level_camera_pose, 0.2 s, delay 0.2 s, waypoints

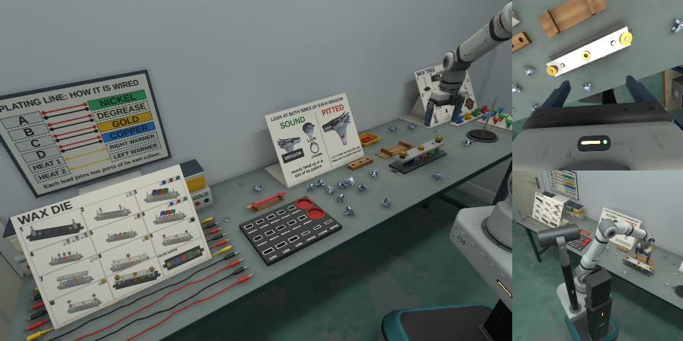R 681 478 1038, 1 100 1, 98 -1 20, 106. Base. Camera 670, -5 53 85, 100 9 0
R670619510501600501598499520106 B500500500

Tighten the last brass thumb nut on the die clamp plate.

R667618505501600501584499555110
